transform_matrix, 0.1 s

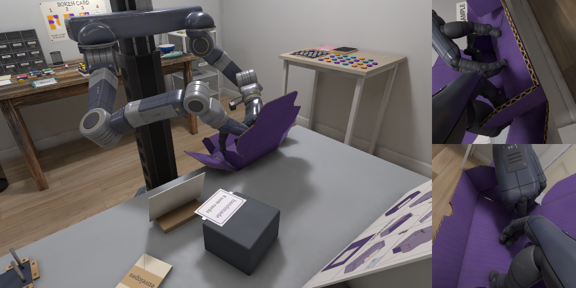R 535 7 17, 1 1 -100, 25 97 1, 50, tips 15 14 123, 24 80 125, 6 79 125, -9 41 64, -21 40 58. L 552 128 21, 66 24 -71, -36 93 -2, 0, tips 15 -38 124, 23 -48 125, 6 -52 125, -10 -43 56, -22 -42 51. Base. Camera 1104 -466 473, -71 50 -50, 60 80 -5
right matrix: -0.968 0.249 0.009 0.535 0.249 0.968 0.006 0.007 -0.008 0.008 -1.000 0.017; gripper: 0.050; thumb: 0.015 0.014 0.123; index: 0.024 0.080 0.125; middle: 0.006 0.079 0.125; ring: -0.009 0.041 0.064; little: -0.021 0.040 0.058
left matrix: -0.658 -0.355 0.664 0.552 -0.264 0.935 0.239 0.128 -0.706 -0.018 -0.708 0.021; gripper: 0.000; thumb: 0.015 -0.038 0.124; index: 0.023 -0.048 0.125; middle: 0.006 -0.052 0.125; ring: -0.010 -0.043 0.056; little: -0.022 -0.042 0.051
base: 0.000 0.000 0.000

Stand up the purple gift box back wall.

right matrix: -0.968 0.249 0.008 0.537 0.249 0.968 0.005 0.007 -0.007 0.007 -1.000 0.015; thumb: 0.015 0.015 0.124; index: 0.024 0.079 0.125; middle: 0.006 0.080 0.126
left matrix: -0.669 -0.356 0.653 0.553 -0.264 0.935 0.239 0.127 -0.695 -0.012 -0.719 0.014; thumb: 0.023 -0.054 0.118; index: 0.022 -0.042 0.122; middle: 0.006 -0.047 0.122; ring: -0.011 -0.043 0.056; little: -0.021 -0.041 0.052
